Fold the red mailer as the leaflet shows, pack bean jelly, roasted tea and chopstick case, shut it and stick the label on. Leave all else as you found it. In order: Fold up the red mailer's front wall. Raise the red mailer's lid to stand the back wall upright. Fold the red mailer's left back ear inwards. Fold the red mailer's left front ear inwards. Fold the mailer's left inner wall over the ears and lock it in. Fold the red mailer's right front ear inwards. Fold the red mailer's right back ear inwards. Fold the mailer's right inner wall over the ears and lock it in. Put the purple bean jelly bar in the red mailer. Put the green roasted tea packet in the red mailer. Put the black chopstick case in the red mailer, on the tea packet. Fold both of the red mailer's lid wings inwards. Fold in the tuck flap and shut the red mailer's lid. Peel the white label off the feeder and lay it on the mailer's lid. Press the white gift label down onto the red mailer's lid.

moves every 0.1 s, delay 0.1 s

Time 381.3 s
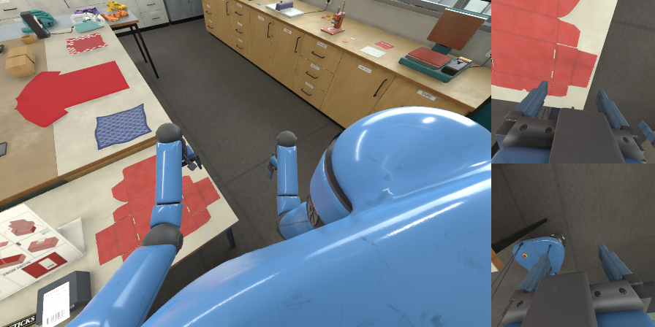C556 R539689368500600500583500556094e537651290 L437662350500600500583500556094e443629274 E466556

hold
hold
E501500
E516502
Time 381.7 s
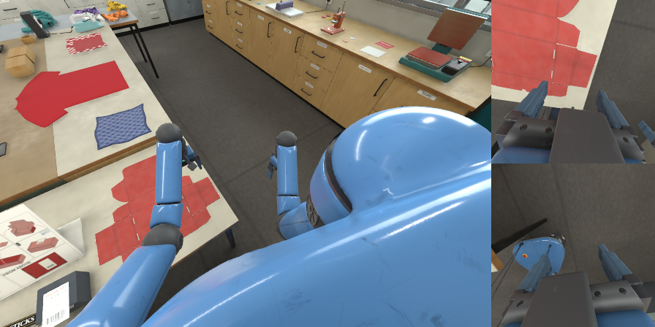C556 R539689368500600500583500556094e537651291 L438662350500600500583500556094e443629274 E466556

E545506
E577510
E599513
E604513
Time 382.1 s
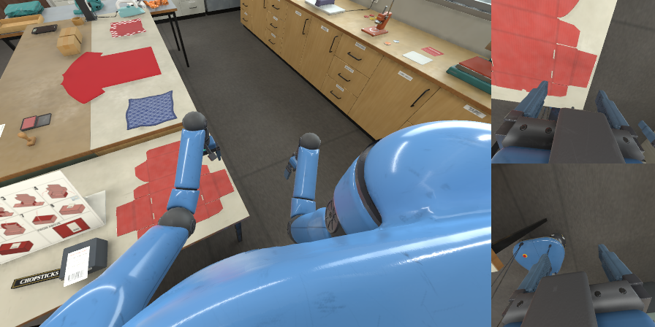C558 R574689352500600500595500531094e551651279 L472662363500600500595500531094e456628288 E482558

E588512
E557508
hold
hold
